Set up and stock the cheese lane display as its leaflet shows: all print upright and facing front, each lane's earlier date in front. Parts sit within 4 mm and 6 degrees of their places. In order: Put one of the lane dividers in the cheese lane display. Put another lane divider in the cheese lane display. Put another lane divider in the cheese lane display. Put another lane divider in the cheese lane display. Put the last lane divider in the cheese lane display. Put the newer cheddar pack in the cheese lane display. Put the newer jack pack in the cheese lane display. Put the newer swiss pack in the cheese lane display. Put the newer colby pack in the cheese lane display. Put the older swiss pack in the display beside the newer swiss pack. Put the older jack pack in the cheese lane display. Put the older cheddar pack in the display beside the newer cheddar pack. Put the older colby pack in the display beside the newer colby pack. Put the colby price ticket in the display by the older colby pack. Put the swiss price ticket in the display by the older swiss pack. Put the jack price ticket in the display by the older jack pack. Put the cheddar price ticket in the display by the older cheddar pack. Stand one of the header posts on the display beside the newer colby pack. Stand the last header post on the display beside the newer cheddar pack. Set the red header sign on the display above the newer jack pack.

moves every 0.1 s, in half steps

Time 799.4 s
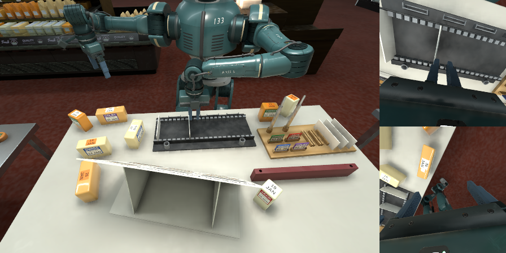C547 R400595422500600500430500572110e385565492 L503625378499600501600501505018e578561372

L600472466501498498500e604476517
L604478467
L606482470
L606484470
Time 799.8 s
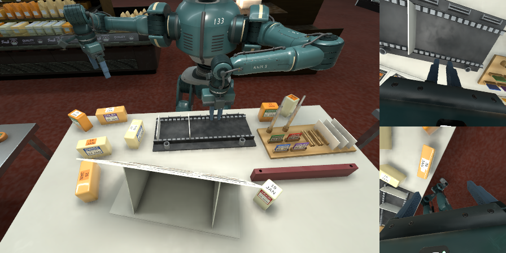C547 R400595422500600500430500572110e385565491 L525620371499600501600501506018e600558377

L609486473
L608488475500498500500
L610492477e585500557
L609494479e579502562
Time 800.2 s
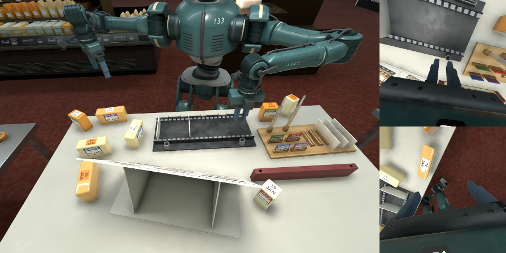C547 R400595422501600500430500572110e385565492 L548617366499600500600501507018e620558388

L610496483e572506566
L611498486501498498500e570508572
L610498488
L612500490
